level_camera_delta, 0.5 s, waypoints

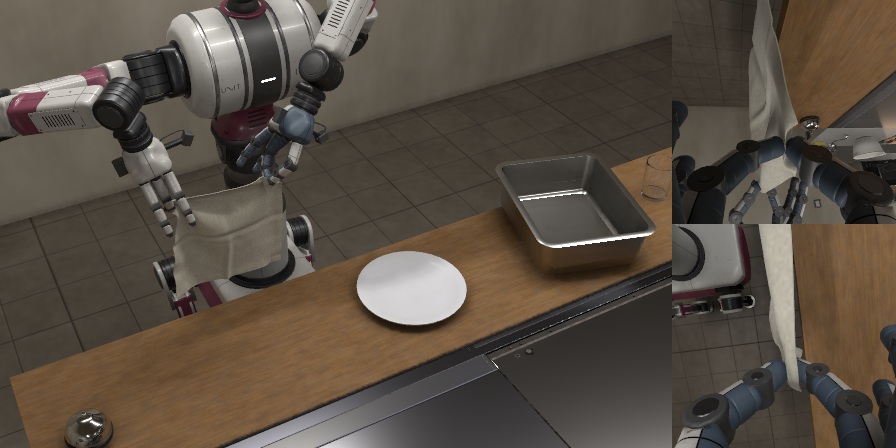R -331 968 1324, 22 97 10, 42 0 -91, 0, tips 0 -6 144, 23 78 145, 0 8 149, -23 78 145. L -142 981 1428, -45 75 -49, 61 -15 -78, 0, tips 0 10 144, 23 -78 145, 0 -6 144, -23 -78 145. Camera 1231, -1 61 79, 100 1 0

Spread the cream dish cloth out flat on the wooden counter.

R500500500t500525485i500501500m500457469r500500500 L500500500t500478488i500500500m500531480r500500500
